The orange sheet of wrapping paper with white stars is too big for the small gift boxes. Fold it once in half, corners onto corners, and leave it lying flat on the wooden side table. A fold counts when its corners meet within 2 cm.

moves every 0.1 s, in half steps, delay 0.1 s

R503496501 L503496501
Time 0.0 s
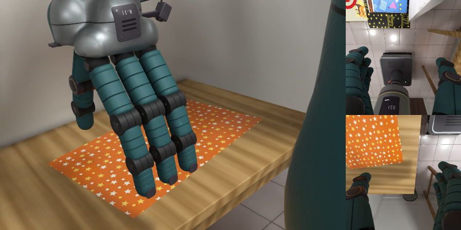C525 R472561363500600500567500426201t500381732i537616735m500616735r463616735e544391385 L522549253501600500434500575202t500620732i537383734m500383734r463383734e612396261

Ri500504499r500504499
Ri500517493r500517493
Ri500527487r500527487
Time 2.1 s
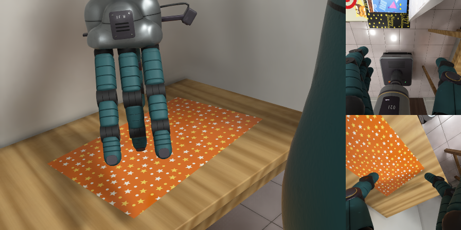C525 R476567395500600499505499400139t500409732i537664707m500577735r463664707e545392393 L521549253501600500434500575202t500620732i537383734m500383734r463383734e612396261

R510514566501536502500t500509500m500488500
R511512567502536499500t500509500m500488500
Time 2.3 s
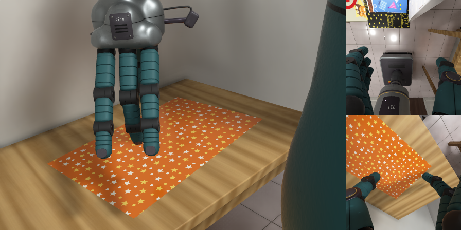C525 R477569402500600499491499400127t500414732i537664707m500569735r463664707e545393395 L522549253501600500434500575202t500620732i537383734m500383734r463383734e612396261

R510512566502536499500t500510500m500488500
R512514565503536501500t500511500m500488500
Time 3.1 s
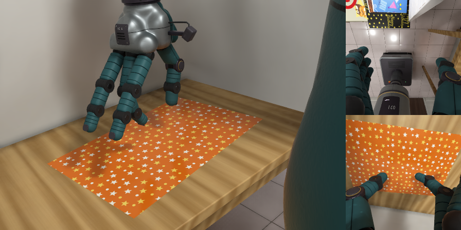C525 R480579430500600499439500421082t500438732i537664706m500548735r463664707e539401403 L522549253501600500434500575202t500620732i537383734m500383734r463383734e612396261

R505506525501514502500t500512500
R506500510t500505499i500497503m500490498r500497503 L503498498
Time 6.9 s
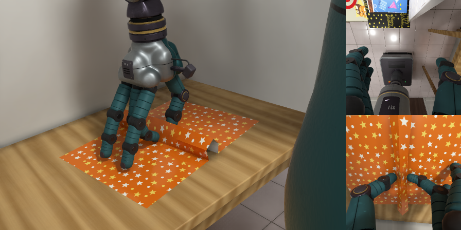C525 R481598433501600501434501424011t500472726i537639725m500512724r463639725e529414404 L522550253501600500434500575202t500620732i537383734m500383734r463383734e612396261

R503498501t500508501i500491504m500496502r500491504
Rt500502503i500490505m500503505r500490505
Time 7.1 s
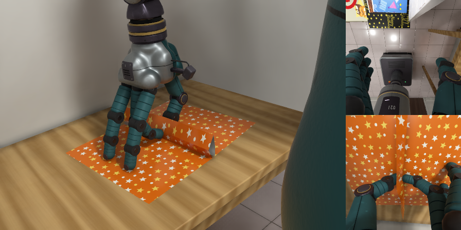C525 R481598432501600501434501424000t500480725i537633728m500507723r463633728e529413405 L522549253501600500434500575202t500620732i537383734m500383734r463383734e612396261

Rt500499503m500507506
Rt500498503i500495502m500507505r500495502
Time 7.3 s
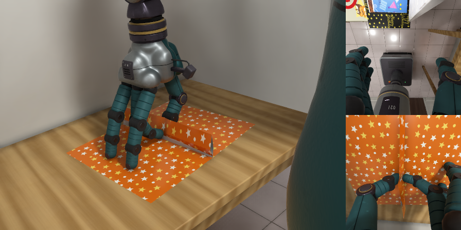C525 R481597433500600501434501425001t500481727i537627731m500510727r463627731e529413405 L522549253501600500434500575202t500620732i537383734m500383734r463383734e612396261

Rt500499503m500504503
Rt500499502m500501501
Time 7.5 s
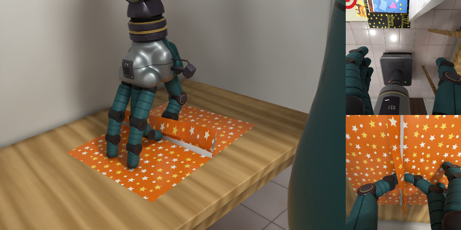C525 R481597433500600500434500425006t500480728i537625732m500514730r463625732e529413405 L522549253501600500434500575202t500620732i537383734m500383734r463383734e612396261

Rt500495504i500540474m500505504r500540474
Rt500497504m500503504
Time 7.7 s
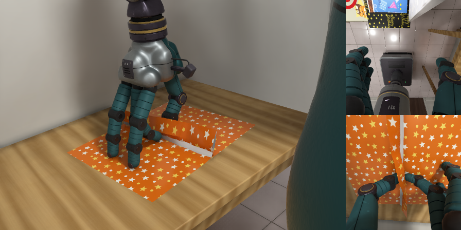C525 R481597433500600500434501425006t500481728i537625731m500515731r463625732e529413405 L522549253501600500434500575202t500620732i537383734m500383734r463383734e612396261

Rm500501503
Rt500499503m500499502
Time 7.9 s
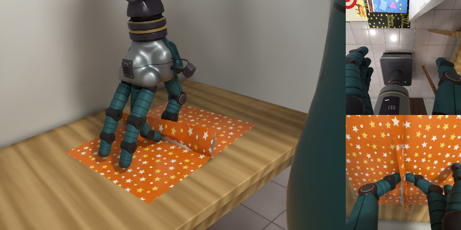C525 R481597433500600500434501425006t500481730i537659710m500515733r463659710e529413405 L522549253501600500434500575202t500620732i537383734m500383734r463383734e612396261

Rt500501502m500498501
Rt500502502m500497501
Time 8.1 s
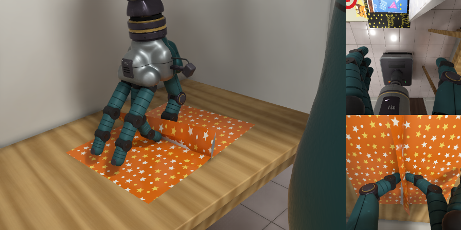C525 R481596433501600501434501425005t500481731i537664707m500515734r463664707e529413405 L522549253501600500434500575202t500620732i537383734m500383734r463383734e612396261

Rt500498501m500496501
Rm500496501
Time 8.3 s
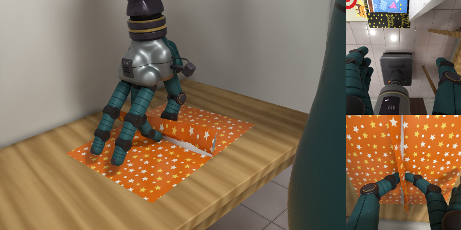C525 R481596433501600501434501425002t500483731i537664706m500513734r463664706e529413404 L522549253501600500434500575202t500620732i537383734m500383734r463383734e612396261

Rm500496500
Rm500495500
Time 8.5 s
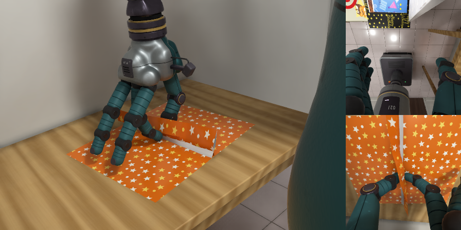C525 R481596432501600501434501425001t500481731i537664706m500511734r463664706e529413404 L522549253501600500434500575202t500620732i537383734m500383734r463383734e612396261

R504510500
Rt500498501m500496500
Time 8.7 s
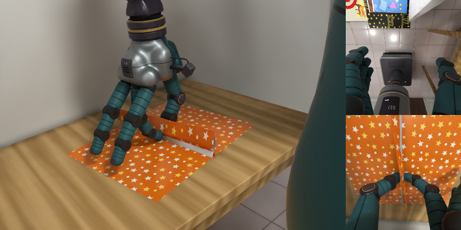C525 R481596432501600501434501425000t500481731i537664706m500509734r463664706e529413404 L522549253501600500434500575202t500620732i537383734m500383734r463383734e612396261

Rt500501500i500499501m500497499r500499501
Rt500504499i500494505m500493497r500494505
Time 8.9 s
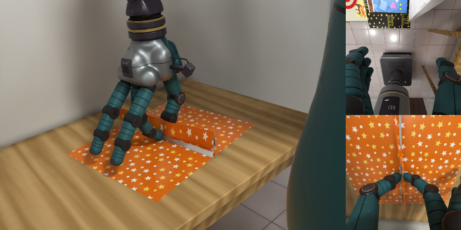C525 R481596432500600500434501425000t500480731i537664706m500508734r463664706e529413404 L522549253501600500434500575202t500620732i537383734m500383734r463383734e612396261

Rt500506498i500490508m500490495r500490508
Ri500490508r500490508
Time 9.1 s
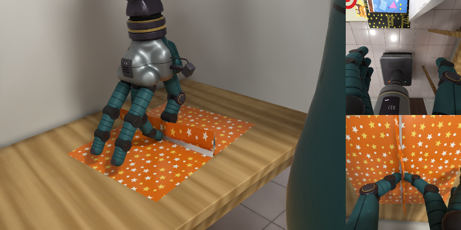C525 R481596432501600501434501425000t500481731i537658711m500508734r463658711e529413404 L522549253501600500434500575202t500620732i537383734m500383734r463383734e612396261

Ri500490508m500490496r500490508
Ri500490507r500490507
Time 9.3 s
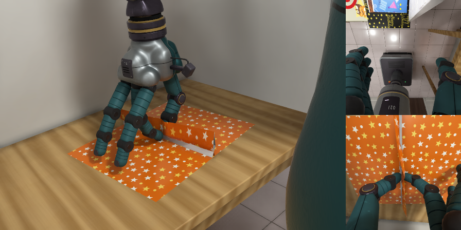C525 R481596432501600501434501425000t500481730i537653716m500508734r463652716e529413404 L522549253501600500434500575202t500620732i537383734m500383734r463383734e612396261

R504508500i500489507r500489507
Ri500489507r500489507
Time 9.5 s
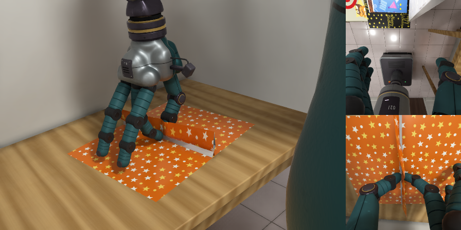C525 R481596432501600501434501425000t500481730i537646720m500508734r463645720e529413404 L522549253501600500434500575202t500620732i537383734m500383734r463383734e612396261

R504506500i500489506r500489506
R504504500i500489506r500489506
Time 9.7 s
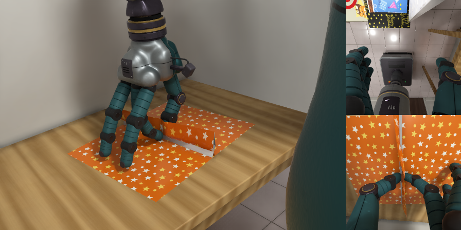C525 R481596432501600501434501425000t500481730i537639724m500508734r463639724e529413404 L522549253501600500434500575202t500620732i537383734m500383734r463383734e612396261

R504500500i500489506r500489506
R504490500r500492504
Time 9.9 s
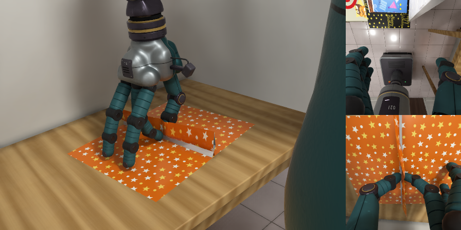C525 R481596432501600501434501425000t500481731i537632728m500508734r463632728e529413404 L522549253501600500434500575202t500620732i537383734m500383734r463383734e612396261

R504478500i500492504r500492504
R502460499
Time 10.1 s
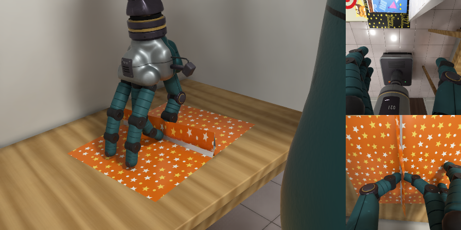C525 R481595432500600500434501424000t500481731i537628730m500508734r463627730e531411404 L521550253501600500434501575202t500620732i537383734m500383734r463383734e612396261

R501446497
R501436497
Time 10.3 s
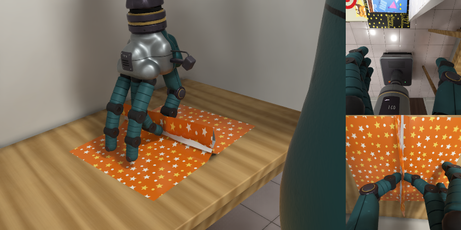C525 R481590432500600500434500425000t500481731i537625732m500508734r463625732e533408404 L522549253501600500434501575202t500620732i537383734m500383734r463383734e612396261

R498428497
R496416493
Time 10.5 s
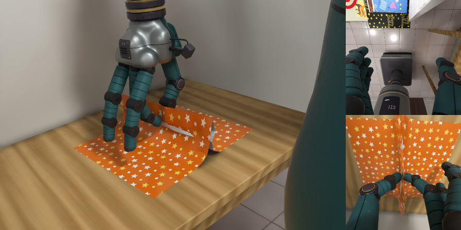C525 R481582432499600500435500424000t500481731i537625732m500508734r463624732e537403403 L522549253501600500434501575202t500620732i537383734m500383734r463383734e612396261

R495410491499500498500
R493406488496500500500
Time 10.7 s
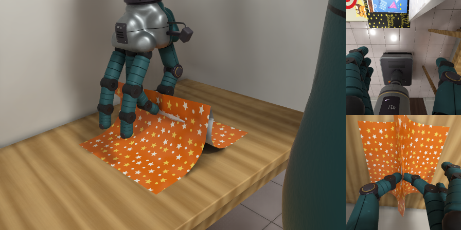C525 R480573431499600500435500424000t500481731i537624732m500508734r463624732e542397401 L522549253501600500434501575202t500620732i537383734m500383734r463383734e612396261

R490408487491500505500
R488410486487500510500
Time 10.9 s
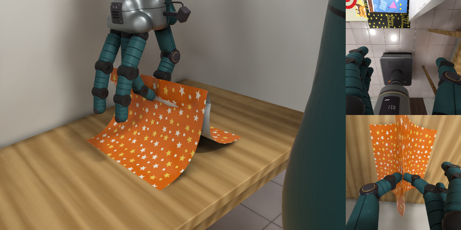C525 R478563429497600498435496424000t500481731i537624732m500508734r463624732e549392402 L522549253501600500434501575202t500620732i537383734m500383734r463383734e612396261

R487412482482500513500
R483412478476500518500
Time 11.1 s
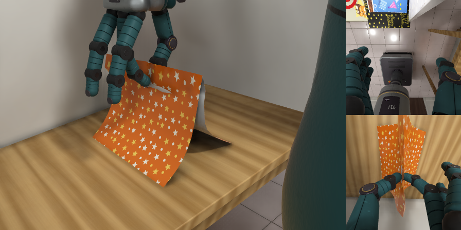C525 R477554427492599492435489425000t500481731i537624732m500508734r463624732e556387404 L522549253501600500434501575202t500620732i537383734m500383734r463383734e612396261

R483420478474500519500
R486436483479500516500
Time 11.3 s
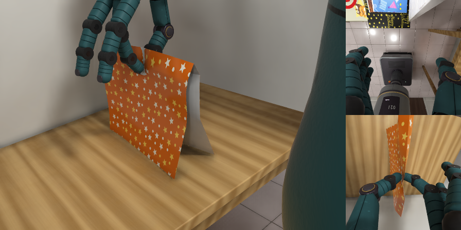C525 R474546425485597484436478426000t500481731i537624732m500508734r463624732e563384407 L522549253501600500434500575202t500620732i537383734m500383734r463383734e612396261

R489458488484500512500
R494480494
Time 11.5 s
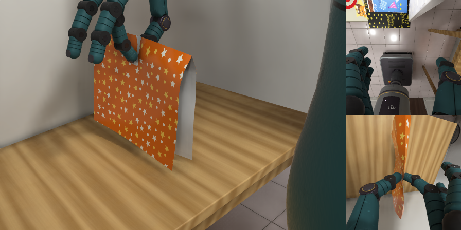C525 R473541423481596479438471427000t500481731i537624732m500508734r463624732e566383408 L522549253501600500434500575202t500620732i537383734m500383734r463383734e612396261

hold
hold
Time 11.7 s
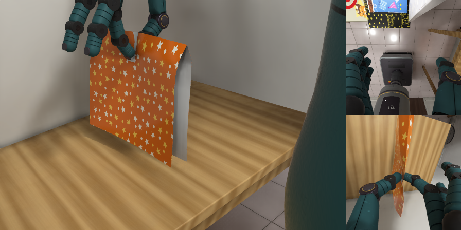C525 R473541423480595477438470428000t500481731i537624732m500508734r463624732e566383408 L521550253501600500434500575202t500620732i537383734m500383734r463383734e612396261

hold
R506496499494500506500
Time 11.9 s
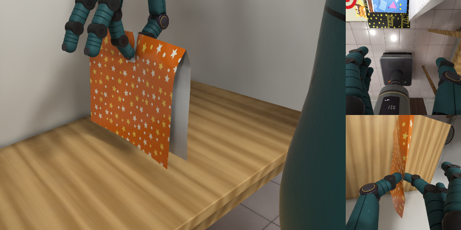C525 R473541423480595477438470428000t500481731i537624732m500508734r463624732e566383408 L521550253501600500434500575202t500620732i537383734m500383734r463383734e612396261

R508500502488500511500
R513508511479500516500
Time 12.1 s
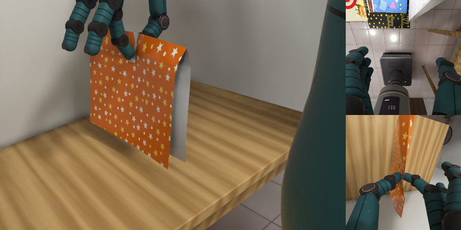C525 R473541423477594473439465429000t500481731i537624732m500508734r463624732e566383410 L522550253501600500434500575202t500620732i537383734m500383734r463383734e612396261

R520516519473500522500 L503496501
R525528527471502526500
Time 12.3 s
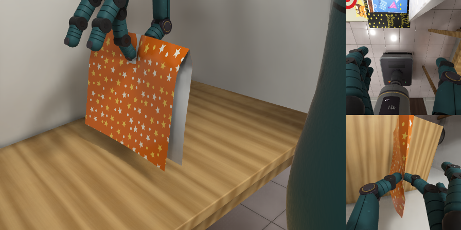C525 R474543424471589465442454433000t500481731i537624732m500508734r463624732e566385413 L522549253501600500434500575202t500620732i537383734m500383734r463383734e612396261

R531538535471502526500
R539550544474502524500e457562561
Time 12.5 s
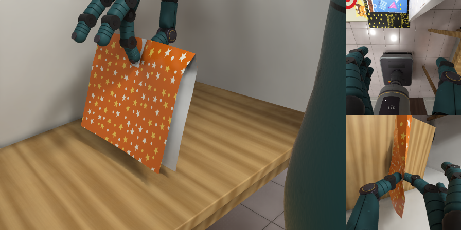C525 R477546427463582456446442438000t500480731i537624732m500508734r463624732e563389419 L522549253501600500434500575202t500620732i537383734m500383734r463383734e612396261

R545560550479502519500
R548564551485500513500
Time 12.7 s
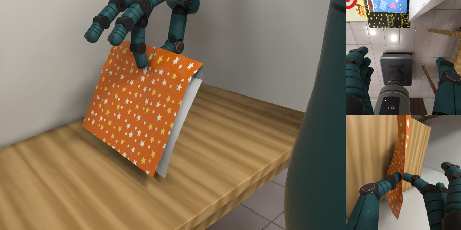C525 R481553432457575450451434443000t500480731i537624732m500508734r463624732e558396425 L522549253501600500434500575202t500620732i537383734m500383734r463383734e612396261

R550564552490500510500 L503496498
R550564552494502506500
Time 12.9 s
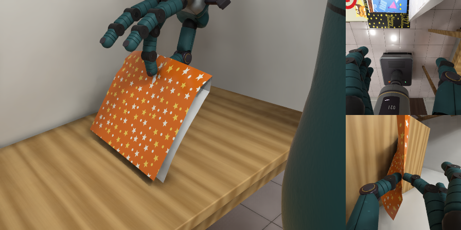C525 R485560437455571446454430446000t500480731i537624732m500508734r463624732e555404433 L521549253501600500434500575202t500620732i537383734m500383734r463383734e612396261

R549564550496502505500
R547562547
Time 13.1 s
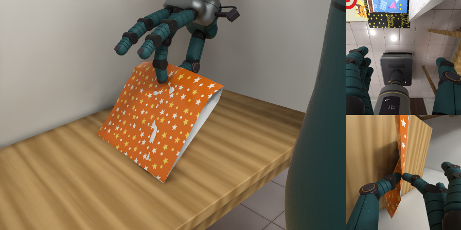C525 R490567443453569445455427448000t500480731i537624732m500508734r463624732e553411439 L522549253501600500434500575202t500620732i537383734m500383734r463383734e612396261

R546564548
R545564546
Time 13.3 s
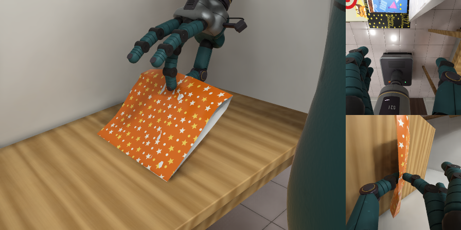C525 R495574448453568444456427448000t500480731i537624732m500508734r463624732e552417444 L522549253501600500434500575202t500620732i537383734m500383734r463383734e612396261

R541566543
R534558536503502498500
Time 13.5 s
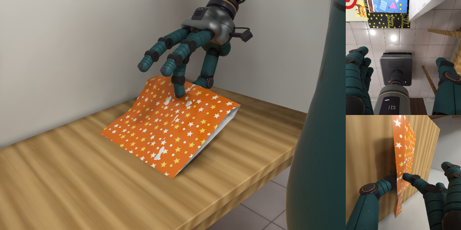C525 R499581453453568444456427448000t500480731i537624732m500508734r463624732e551424449 L522549253501600500434500575202t500620732i537383734m500383734r463383734e612396261

R527550528505502497500
R520536519507502496500
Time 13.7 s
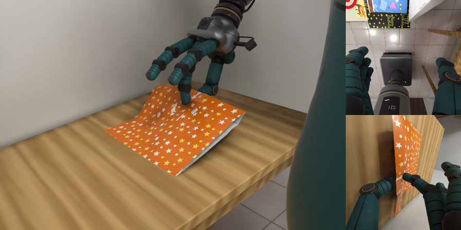C525 R502587456453569445455427448000t500480731i537624732m500508734r463624732e551429452 L522549253501600500434500575202t500620732i537383734m500383734r463383734e612396261

R516524512
R508510507
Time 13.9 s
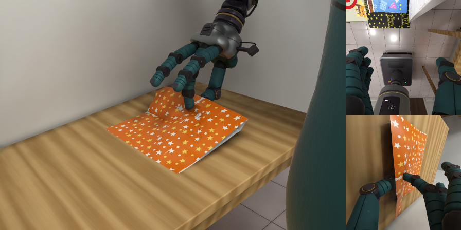C525 R503591458454570446454429447000t500480731i537624732m500508734r463624732e551431453 L522549253501600500434500575202t500620732i537383734m500383734r463383734e612396261

R504500502
L503496501
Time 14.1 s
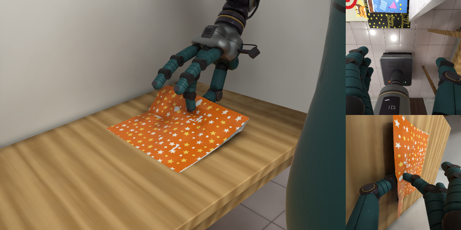C525 R503591458454570446454429447000t500480731i537624732m500508734r463624732e551431453 L522549253501600500434500575202t500620732i537383734m500383734r463383734e612396261

hold
hold
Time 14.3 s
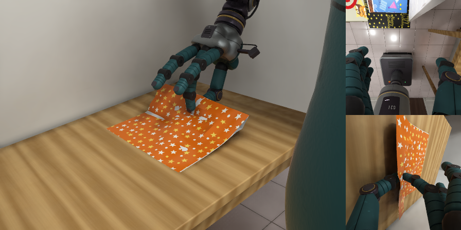C525 R503591458454571446454429447000t500480731i537624732m500508734r463624732e551431453 L522549253501600500434500575202t500620732i537383734m500383734r463383734e612396261

hold
Rt500496501i500505498m500502500r500505498
Rt500462507i500519490m500542507r500519490
